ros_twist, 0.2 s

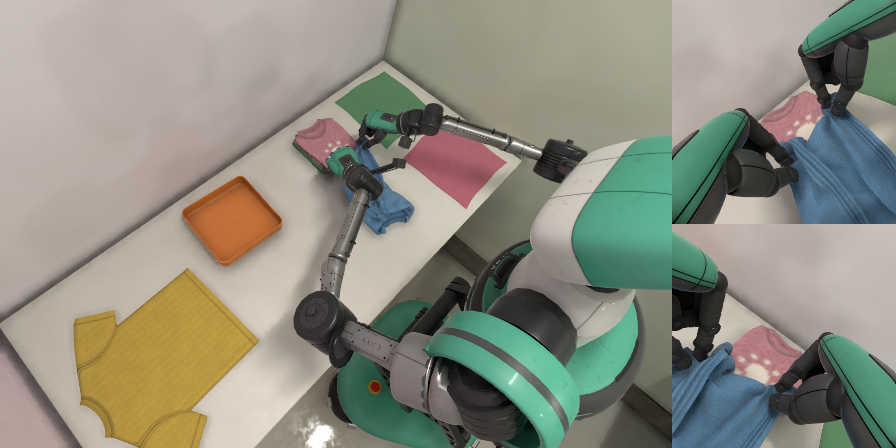R 585 -211 97, 21 21 -96, 95 19 25, 0, tips 16 38 126, 16 53 126, 7 45 63, -10 43 56, -22 42 51. L 554 -109 96, 16 -25 -96, -93 30 -23, 0, tips 16 -40 125, 16 -56 127, 7 -45 63, -11 -42 56, -22 -42 51. Base. Camera 190 433 992, 26 -39 -88, -71 -69 10

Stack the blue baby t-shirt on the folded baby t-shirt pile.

right_twist: {linear: {x: 0.000, y: 0.000, z: 0.000}, angular: {x: 0.00, y: 0.00, z: 0.00}}
right_gripper: {position: 0.000}
right_thumb: {thumb_x: 0.000, thumb_y: 0.000, thumb_z: 0.000}
right_index: {index_x: 0.000, index_y: 0.000, index_z: 0.000}
right_middle: {middle_x: 0.000, middle_y: 0.000, middle_z: 0.000}
right_ring: {ring_x: 0.000, ring_y: 0.000, ring_z: 0.000}
right_little: {little_x: 0.000, little_y: 0.000, little_z: 0.000}
left_twist: {linear: {x: 0.000, y: 0.000, z: 0.000}, angular: {x: 0.00, y: 0.00, z: 0.00}}
left_gripper: {position: 0.000}
left_thumb: {thumb_x: 0.000, thumb_y: 0.000, thumb_z: 0.000}
left_index: {index_x: 0.000, index_y: 0.000, index_z: 0.000}
left_middle: {middle_x: 0.000, middle_y: 0.000, middle_z: 0.000}
left_ring: {ring_x: 0.000, ring_y: 0.000, ring_z: 0.000}
left_little: {little_x: 0.000, little_y: 0.000, little_z: 0.000}
cmd_vel: {linear: {x: 0.144, y: -0.067}, angular: {z: 0.01}}
